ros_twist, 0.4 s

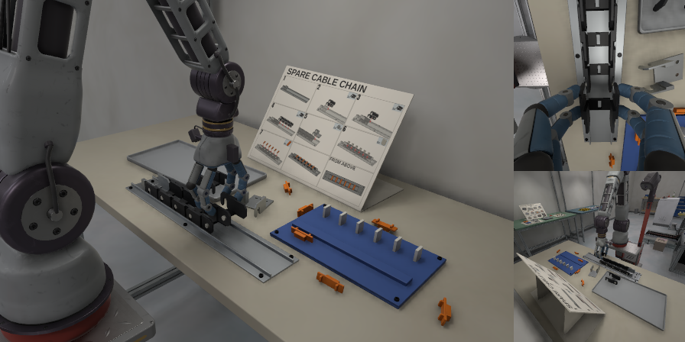R 640 21 918, 0 0 -100, 100 1 0, 50, tips 18 -33 146, 18 33 146, -18 33 146, -18 -33 146. Base. Camera 154 -574 1341, 64 64 -42, 71 -70 3

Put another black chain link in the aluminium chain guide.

twist: {linear: {x: 0.000, y: -0.002, z: -0.009}, angular: {x: -0.01, y: -0.01, z: -0.01}}
gripper: {position: 0.035}
thumb: {thumb_x: 0.000, thumb_y: 0.000, thumb_z: 0.000}
index: {index_x: 0.000, index_y: 0.000, index_z: 0.000}
middle: {middle_x: 0.000, middle_y: 0.000, middle_z: 0.000}
ring: {ring_x: 0.000, ring_y: 0.000, ring_z: 0.000}
cmd_vel: {linear: {x: 0.000, y: 0.000}, angular: {z: 0.000}}
